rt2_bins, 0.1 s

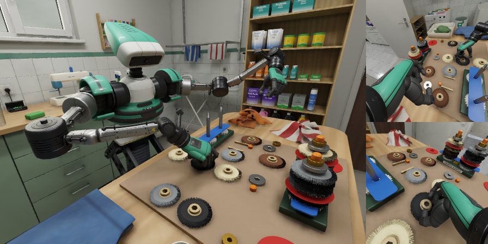R 484 -8 30, -20 36 -91, 87 50 0, 23, tips 17 21 107, 17 73 107, 6 44 75, -10 41 66, -21 39 60. L 566 312 231, -27 -32 -91, -74 67 -1, 24, tips 17 -20 106, 17 -74 108, 6 -44 74, -10 -40 66, -21 -39 60. Base. Camera 859 -481 413, -66 66 -35, 71 70 -3

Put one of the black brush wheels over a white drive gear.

0 128 128 127 128 128 128 207 128 130 128 128 126 128 128 128 128 128 128 128 128 128 128 128 128 128 128 128 128 191 128 128 128 128 128 128 128 128 128 128 128 128 128 128 128 128 128 128
